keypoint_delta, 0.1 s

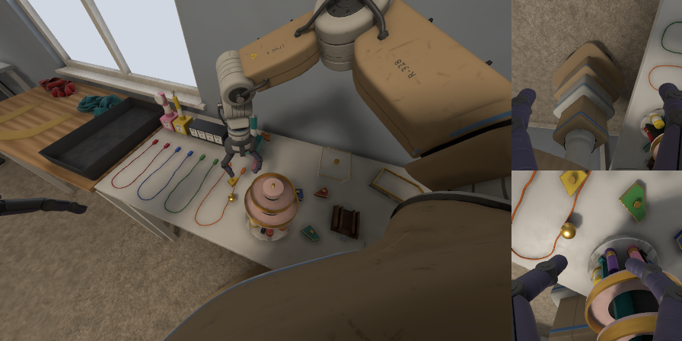R -39 458 354, 2 99 -10, 98 0 19, 61, tips 0 -39 146, 0 39 146. L -339 292 69, 0 100 0, 20 0 98, 126, tips 0 75 146, 0 -74 147. Base. Head -29 52. Camera 613, 0 79 62, 100 0 0

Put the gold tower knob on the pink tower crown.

R467539478493501515501501520t500499500i500500500 L500500500500500500500500500t500500500i500500500 B500500500
